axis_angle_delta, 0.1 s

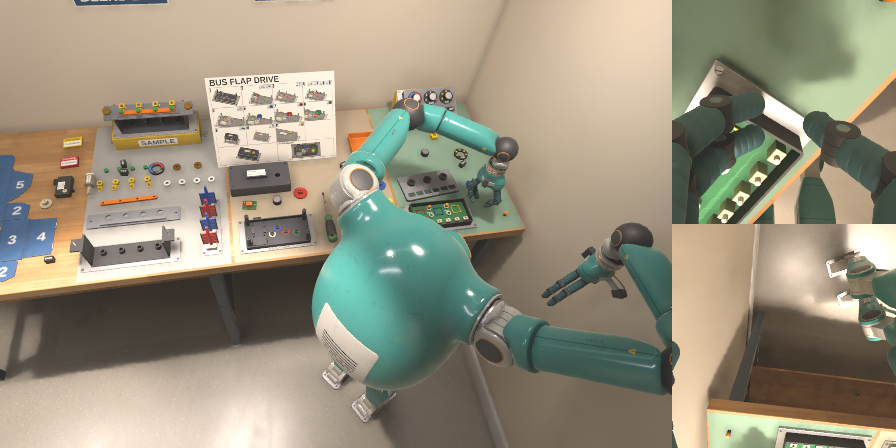R 290 -300 246, 0 0 -100, -93 36 0, 126, tips 0 -75 146, 12 74 147, -12 74 147. L 484 57 76, 0 -6 -100, 2 -100 6, 23, tips 0 21 145, 12 -20 147, -12 -20 147. Base. Camera -530 -185 1217, 43 35 -83, 72 -68 8

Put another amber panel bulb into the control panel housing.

right position: 0.0 0.0 -0.1; rotation: 0.44 0.90 -0.04 0.1
left position: 1.8 -1.7 -0.6; rotation: 0.07 -0.03 -1.00 20.6; gripper: 2.3; thumb: 0.0 0.1 0.1; index: 0.0 0.0 0.0; middle: 0.0 0.0 0.0
